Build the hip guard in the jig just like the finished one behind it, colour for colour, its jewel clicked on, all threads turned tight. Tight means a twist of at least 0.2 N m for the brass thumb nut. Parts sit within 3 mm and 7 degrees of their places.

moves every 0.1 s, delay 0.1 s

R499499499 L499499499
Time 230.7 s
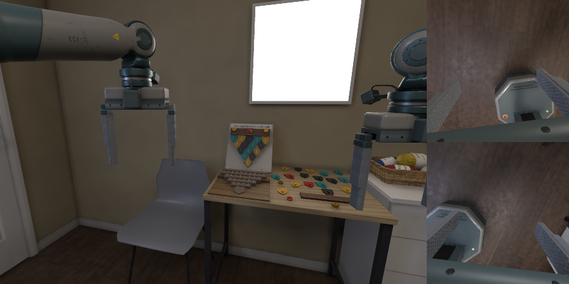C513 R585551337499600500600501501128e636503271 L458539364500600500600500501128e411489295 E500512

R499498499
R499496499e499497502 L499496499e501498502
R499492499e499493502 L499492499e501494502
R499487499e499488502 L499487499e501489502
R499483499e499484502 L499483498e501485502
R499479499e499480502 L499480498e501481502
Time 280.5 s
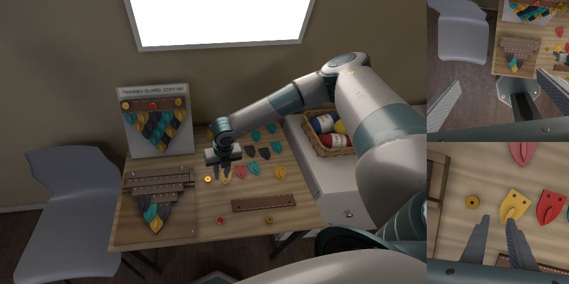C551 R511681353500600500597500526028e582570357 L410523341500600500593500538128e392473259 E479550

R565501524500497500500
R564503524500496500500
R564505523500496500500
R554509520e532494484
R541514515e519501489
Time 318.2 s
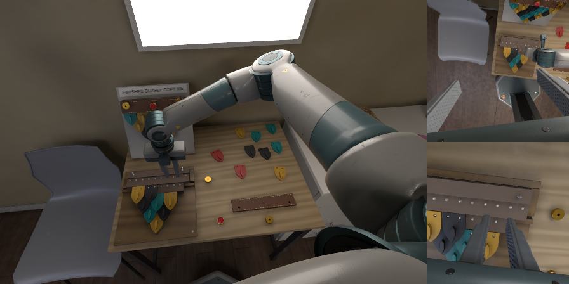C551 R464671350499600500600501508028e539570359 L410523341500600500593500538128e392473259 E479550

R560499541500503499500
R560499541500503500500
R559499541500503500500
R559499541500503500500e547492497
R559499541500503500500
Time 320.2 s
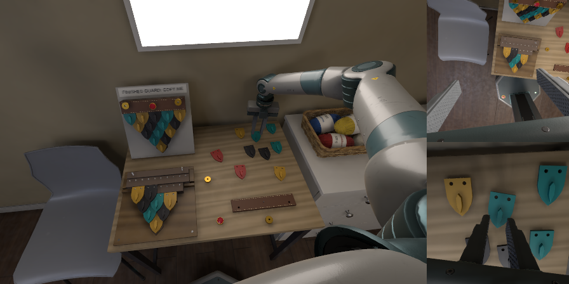C551 R553684414500600499600500493028e594573352 L410523341500600500593500538128e391473259 E479550

R500506499
hold
hold
hold
hold
hold
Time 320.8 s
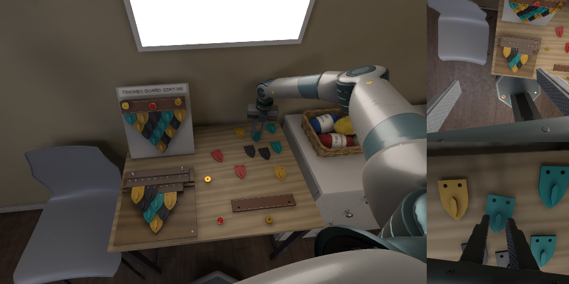C551 R553687415500600500600500493028e592576352 L410523341500600500593500538128e392473259 E479550

R498498498
hold
R498498498
hold
hold
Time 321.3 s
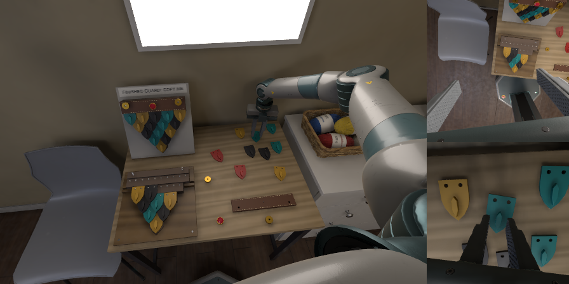C551 R553687415500600500600500493028e592575352 L410523341500600500593500538128e392473259 E479550

hold
R501505499500501500500
R502510500500502500500
R502511500
R500507499
hold
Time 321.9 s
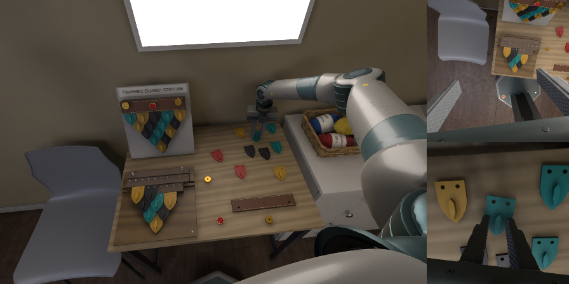C551 R553689415500600500600500491028e591577352 L410523341500600500593500538128e392473259 E479550

R499500499
hold
R500499499500500500472
hold
hold
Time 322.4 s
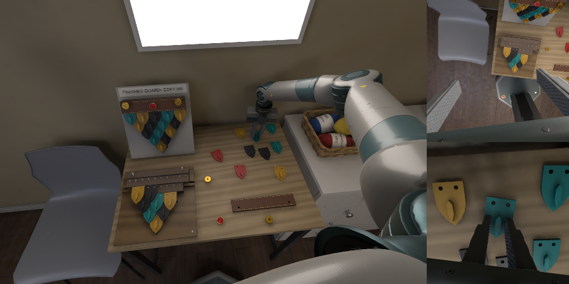C551 R553691415500600500600500491010e591578352 L410523341500600500593500538128e392473259 E479550

hold
R499496498
R499486498
R497472497
R490456491e511470502
R481448483e512466502
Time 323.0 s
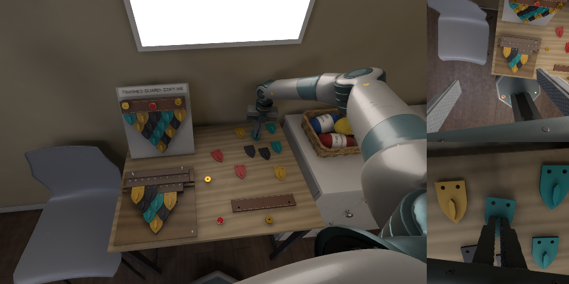C551 R553687415500600500600500491009e592576352 L410523341500600500593500538128e392473259 E479550

R467453472500498500500
R455466463500497500500
R447481457500496500500
R443491455499496500500
R442496454499496500500
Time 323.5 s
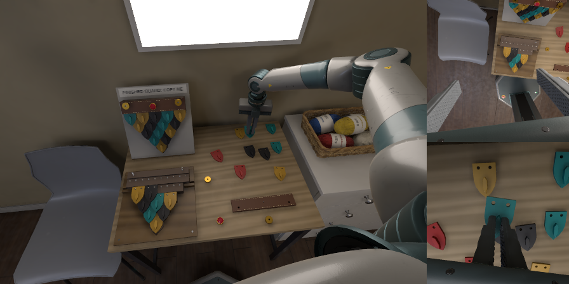C551 R540671404500600501600500494009e596565353 L410523341500600500593500538128e391473259 E479550

R442498453499497500500
R442499453500497500500e468502511
R442499453500497500500e465501511
R442499453500496500500e461502511
R442499453e459504510
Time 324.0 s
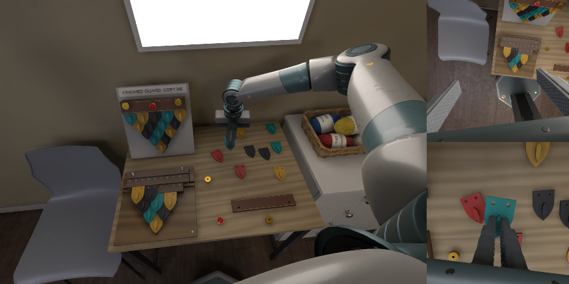C551 R516671385501600501600499498009e586564357 L410523341500600500593500538128e392473259 E479550

R442499453499496501500e456506509
R442499453
R442499453500496501500
R442499453500496500500
R442499453500496500500
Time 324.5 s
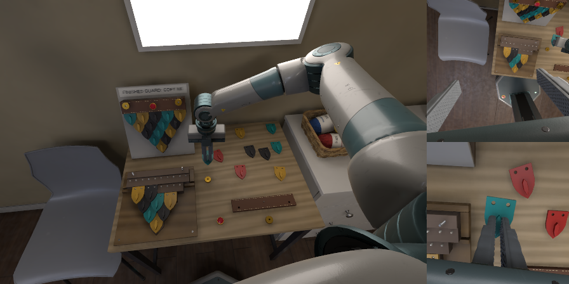C551 R492671366500600500600500503009e568566360 L410523341500600500593500538128e392473259 E479550

R442499453500497500500
R442499453500497501500e440509497
R442500454500496501500e438509494
R444506455500496501500e438513490
R448513457500496501500
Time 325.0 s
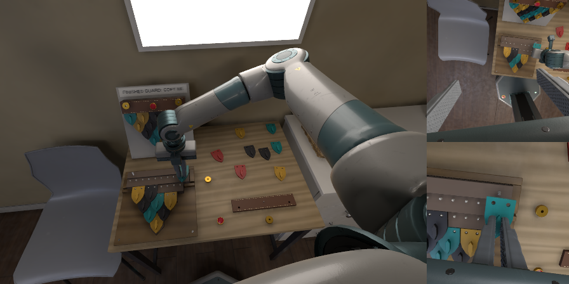C551 R468671347500600500600500509009e545570360 L410523341500600500593500538128e392473259 E479550

R461521467
R475524479
R489519490
hold
hold
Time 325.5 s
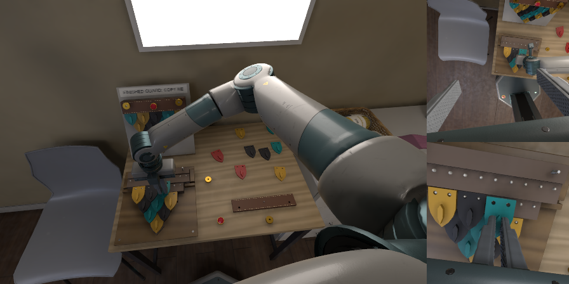C551 R453679334500600500599500512009e528577355 L410523341500600500593500538128e392473259 E479550

hold
hold
hold
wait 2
R502500500
hold
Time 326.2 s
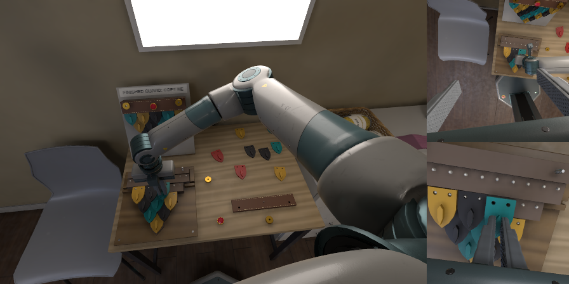C551 R453680334500600500599500512009e528578355 L410523341500600500593500538128e392473259 E479550

R502500500500500499500
hold
hold
hold
R501501499
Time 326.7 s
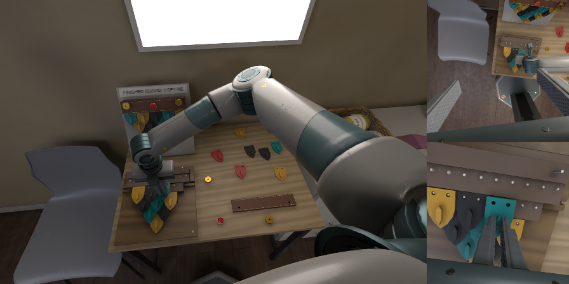C551 R453680334501600500599500512009e528578355 L410523341500600500593500538128e392473259 E479550

R501503499
R501506498
R501507499
R501506499
hold
hold
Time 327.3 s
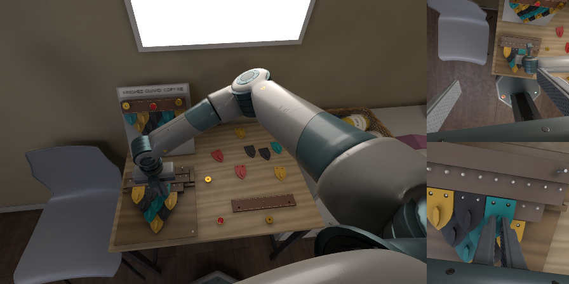C551 R453683334501600500599499512009e527580354 L410523341500600500593500538128e392473259 E479550

hold
hold
R501500499500500500519
hold
hold
hold
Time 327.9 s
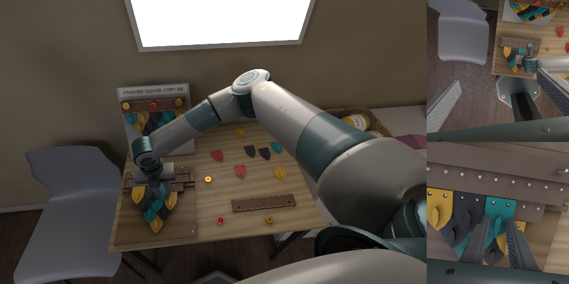C551 R453683334500600500599500512028e527580354 L410523341500600500593500538128e392473259 E479550

R501497500
R504489501
R510481505
R525480514
R541485524500499500500
R554493531500498500500
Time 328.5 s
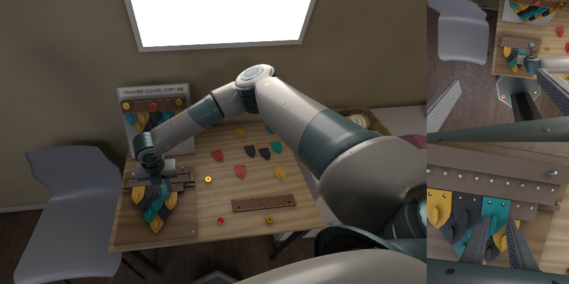C551 R456679336500600500599500512028e531577356 L410523341500600500593500538128e392473259 E479550

R559497534
R561500535500498500500
R561501535e557490504
R560502535500498500500e556490501
R560501535500498500500e553490499
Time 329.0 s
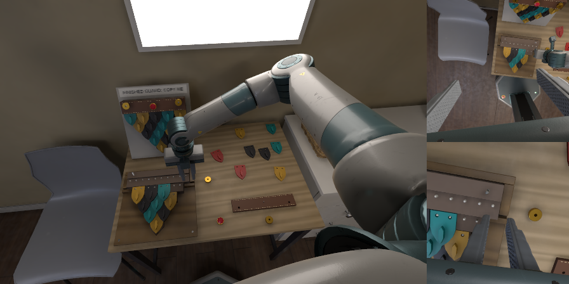C551 R479677350500600500599500515028e554572360 L410523341500600500593500538128e392473259 E479550

R560501535e553492496
R560501535500498500500e550493494
R560502535500498499500e548493492
R560502535500498499500e544493491
R560502535500498499500e541494490
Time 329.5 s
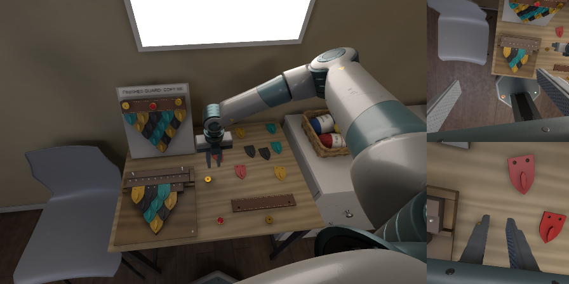C551 R503678366500600500598500518028e577568358 L410523341500600500593500538128e392473259 E479550

R560501535
R559501535500498500500
R559502534
R558507534500498500500
R555512532501498500500
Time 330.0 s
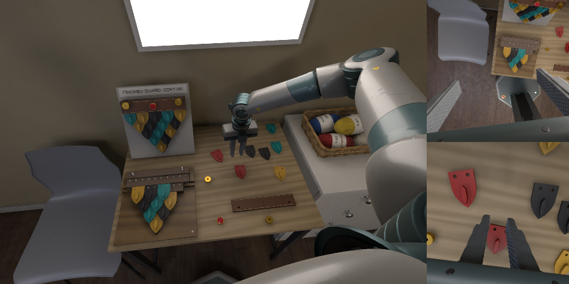C551 R528679381500600499598500520028e594566354 L410523341500600500593500538128e392473259 E479550

R542517525
R528520515
R513516507
hold
R501502500
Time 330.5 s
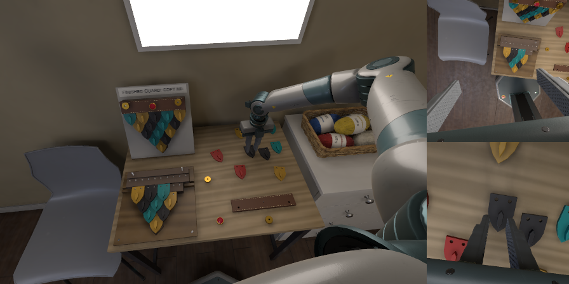C551 R544686391499600500598501522028e601569350 L410523341500600500593500538128e391473259 E479550

hold
hold
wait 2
R499498498
R498498498e493498504
Re495498503
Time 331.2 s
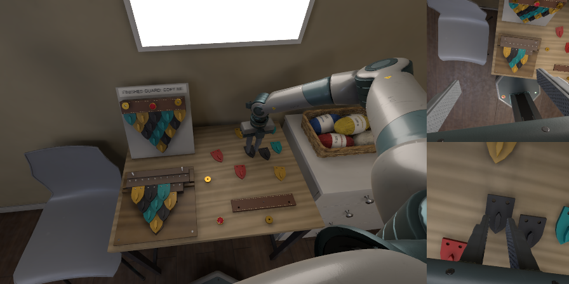C551 R544687391500600500598500522028e601570350 L410523341500600500593500538128e392473259 E479550

hold
hold
hold
hold
R500505500
R501510500500501500500
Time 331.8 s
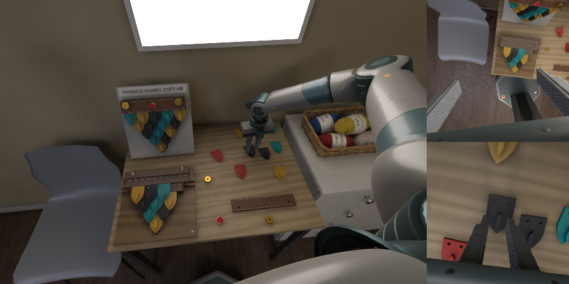C551 R544687391500600500598500522028e600569350 L410523341500600500593500538128e392473259 E479550

R501511500
R501507500
hold
hold
hold
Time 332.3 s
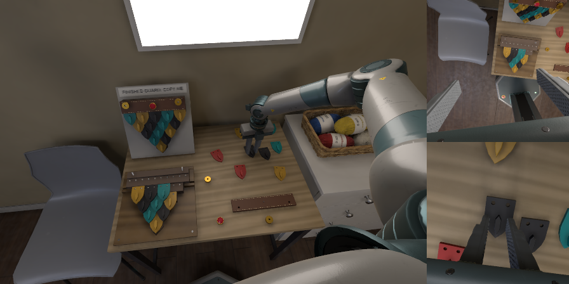C551 R544690391500600500598500521028e599571351 L410523341500600500593500538128e392473259 E479550

R499499498500500500472
hold
hold
R500499499
R499493498
R497482497
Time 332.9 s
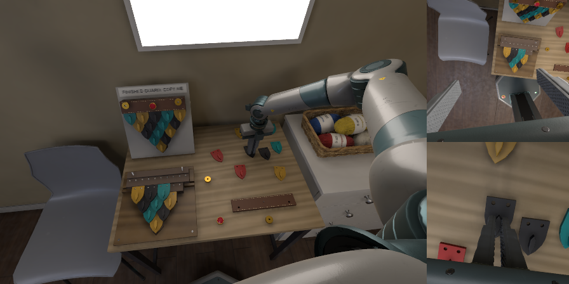C551 R544690391500600500598500521009e599571351 L410523341500600500593500538128e392473259 E479550

R488472491
R473467481500501499500
R458472470
R448479464500502499500
R444488460500502500500e469498513
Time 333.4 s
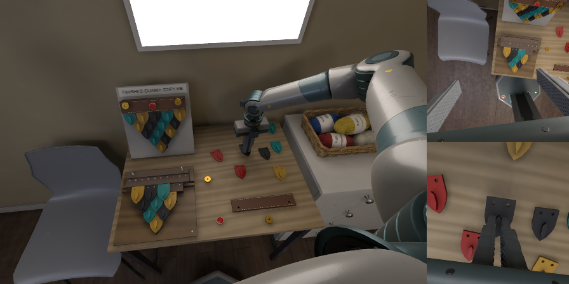C551 R535680385500600500598500520009e599566352 L410523341500600500593500538128e391473259 E479550

R442492460e463501514
R441495459500502500500e459502514
R442496458500502500500
R441496458499502501500
R442495458499502501500
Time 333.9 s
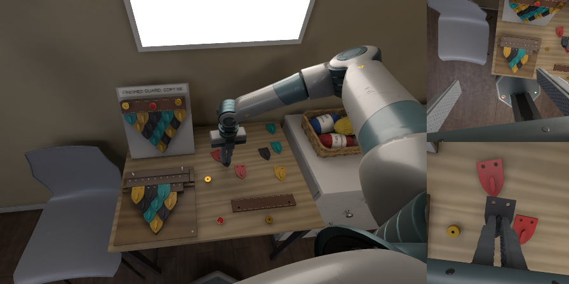C551 R511678368501600501598499517009e585566357 L410523341500600500593500538128e392473259 E479550

R441495459
R441495459500502500500
R442496459500502500500e442509505
R442496458e442507503
R442497459500502501500
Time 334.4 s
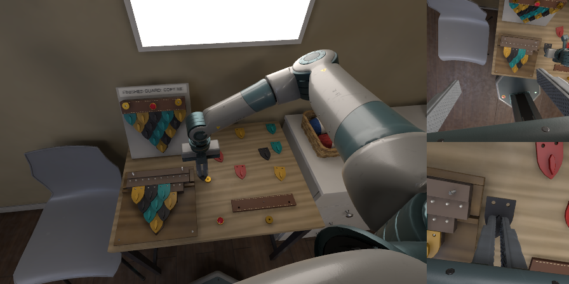C551 R487676352501600500599500514009e565570360 L410523341500600500593500538128e392473259 E479550

R442498459500502501500
R450503464
R462510473
R477512483
R489509491
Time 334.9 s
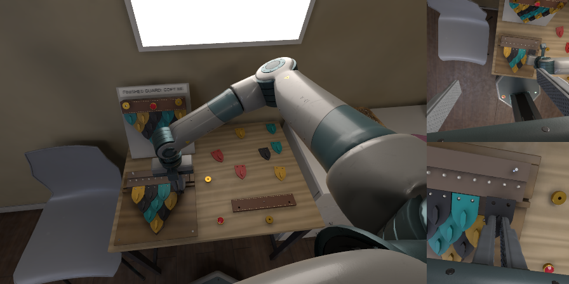C551 R467678337500600500599500512009e542575359 L410523341500600500593500538128e392473259 E479550

hold
hold
R501499499500501500500
hold
hold
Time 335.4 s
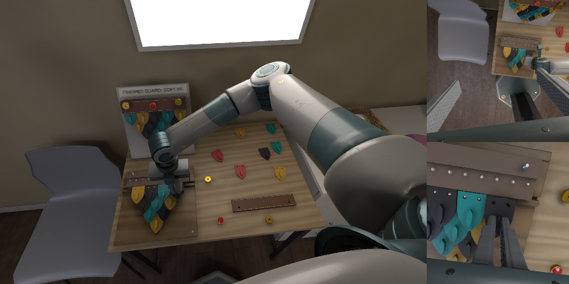C551 R465680336500600500599500512009e539577358 L410523341500600500593500538128e392473259 E479550

R501501499
R501503500
R501507500
R501508499
R501506499
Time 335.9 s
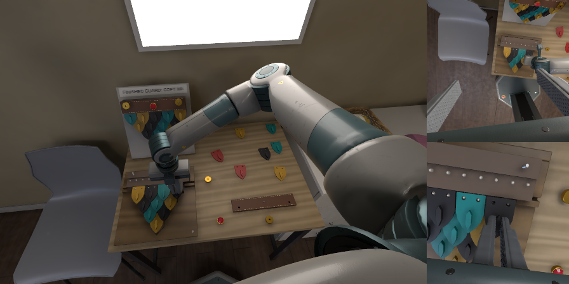C551 R465681336500600500599500512009e539578357 L410523341500600500593500538128e392473259 E479550

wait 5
R502501500
hold
hold
hold
R502501499500500500519
hold
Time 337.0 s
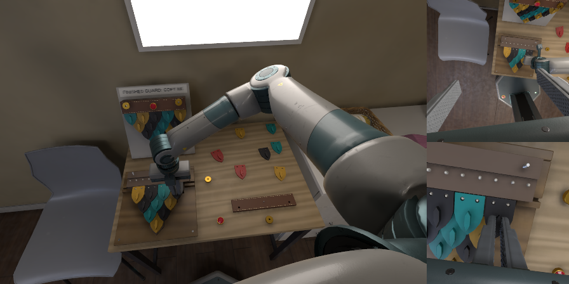C551 R465682336500600500599500512009e539579357 L410523341500600500593500538128e392473259 E479550

hold
hold
R503494501
R507485503
R519481510
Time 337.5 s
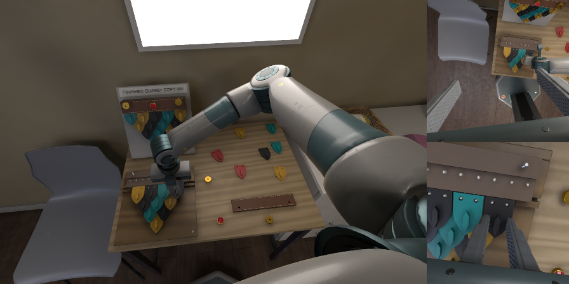C551 R466682336500600500599500512028e540579357 L410523341500600500593500538128e392473259 E479550

R537484519
R553492527
R562497532e559486504
R565501533
R565502533
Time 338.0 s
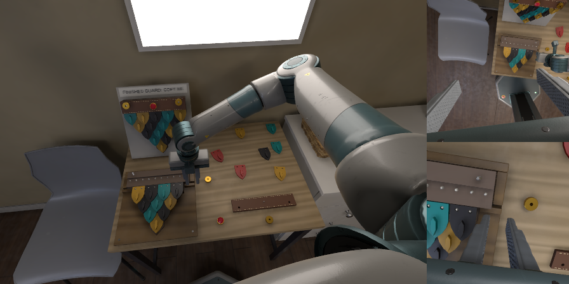C551 R483678346500600500599500512028e555573360 L410523341500600500593500538128e392473259 E479550

R564502533500501499500
R564502533
R564502533
R565502533e551490488
R565502533e549490486
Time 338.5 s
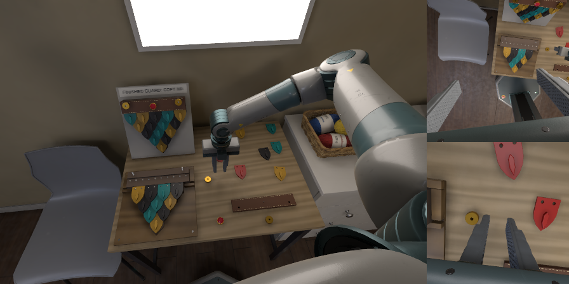C551 R509679360500600500599500511028e580569357 L410523341500600500593500538128e392473259 E479550

R565502533e545491485
R564502533e542493484
R563502533e540493483
R564502533
R564502533500501500500
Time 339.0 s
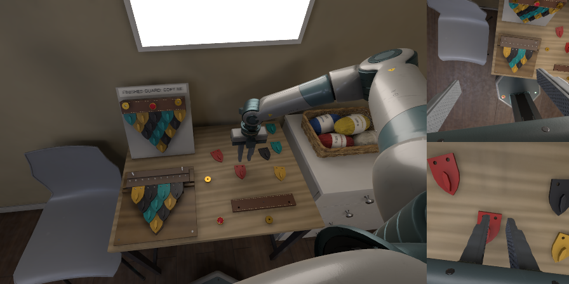C551 R536680375500600500599500511028e600565351 L410523341500600500593500538128e392473259 E479550

R564502533
R564502533
R564503533
R563505533e514502490
R554509529
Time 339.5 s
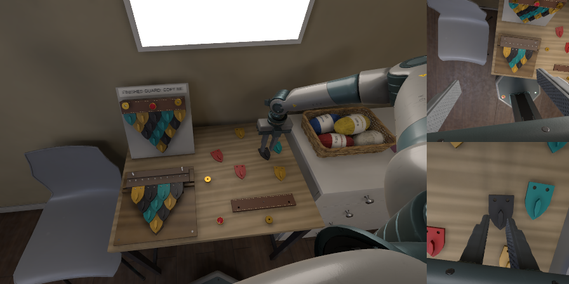C551 R565682391499600499599501510028e615565343 L410523341500600500593500538128e391473259 E479550

R541514521
R526514513
hold
hold
hold
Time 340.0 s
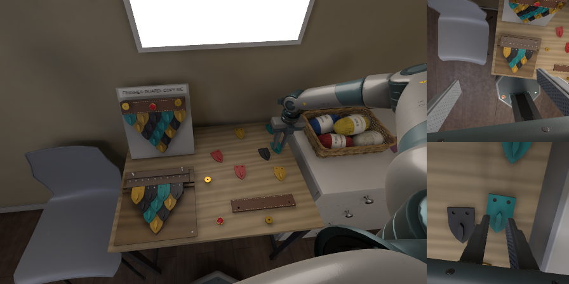C551 R576688397499600499599501510028e615568342 L410524341500600500593500538128e391473259 E479550

hold
hold
R500499499
R500502499
R500508500500501500500
R500511500
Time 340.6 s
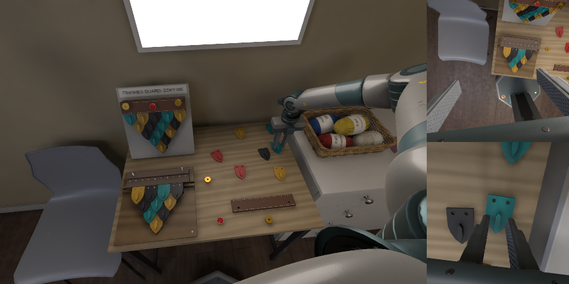C551 R576688397500600500599500510028e615568342 L410523341500600500593500538128e391473259 E479550

R500509499
R500505499
hold
hold
hold
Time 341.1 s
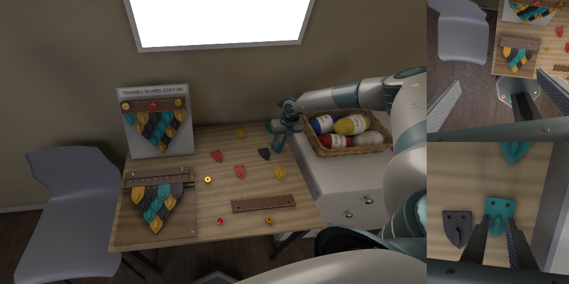C551 R577691398500600500600500509028e614570342 L410524341500600500593500538128e391473259 E479550

R500498499501501500472
hold
hold
R499498498500500499500
R499492498
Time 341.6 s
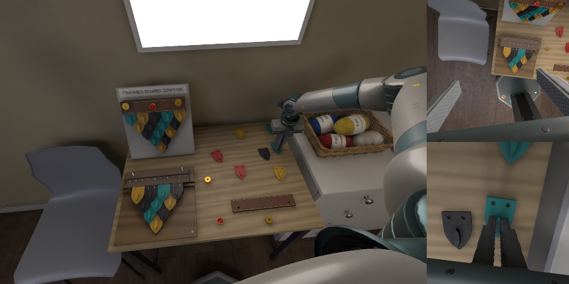C551 R577691398500600500600500508009e614570342 L410523341500600500593500538128e391473259 E479550

R498480498
R493464497
R483450493
R468449487e505475500
R453459482e494480507
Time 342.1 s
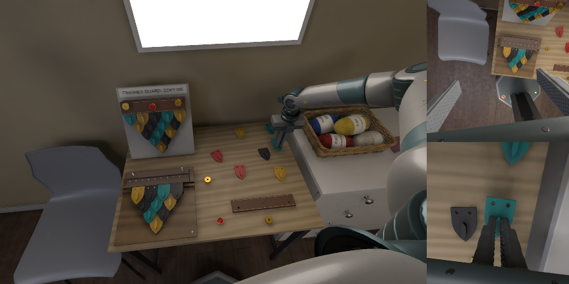C551 R575682397500600501600500509009e617565341 L410524341500600500593500538128e391473259 E479550

R441474477499499500500e482488514
R434487475e472496519
R431494475e465500522
R431498474e461503523
R431499473e459505522
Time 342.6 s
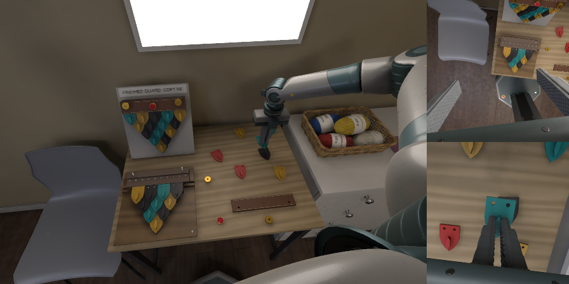C551 R552671389501600500600499509009e611559346 L410523341500600500593500538128e391473259 E479550

R431499473e455506522
R430499473e453505521
R430499474e450506520
R430499474500499501500e446505519
R430498474e443507517
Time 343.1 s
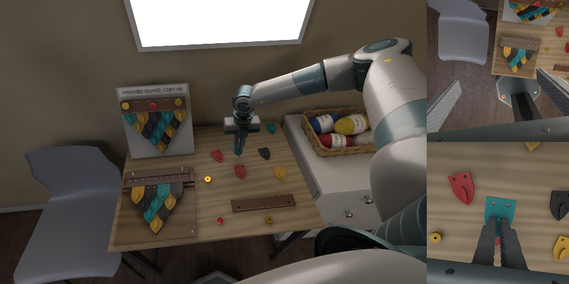C551 R523671378500600500600500509009e593561355 L410523341500600500593500538128e392473259 E479550

R431499474
R431498473
R431499473
R431499474
R431499474
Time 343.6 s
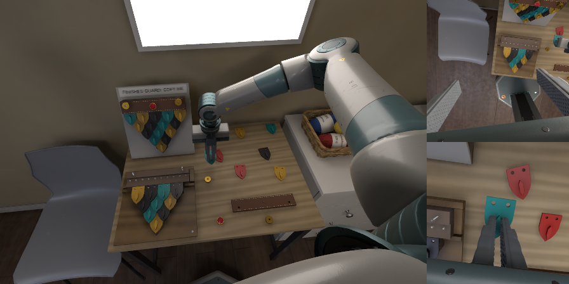C551 R495671367500600500599500510009e570564360 L410523341500600500593500538128e392473259 E479550

R430499474501499500500e432507500
R431499474
R431499474
R431499474
R431498473
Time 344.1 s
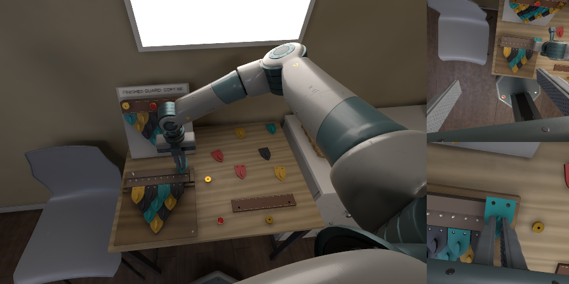C551 R466671357501600500599499511009e543567360 L410523341500600500593500538128e392473259 E479550

R432499474
R432499474
R432501474500499501500
R433506474
R443513478
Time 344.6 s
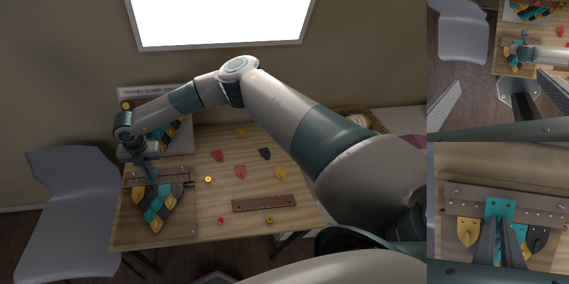C551 R438671346501600500599499511009e516571352 L410523341500600500593500538128e392473259 E479550

R459519484
R478520491
R491513496
hold
hold
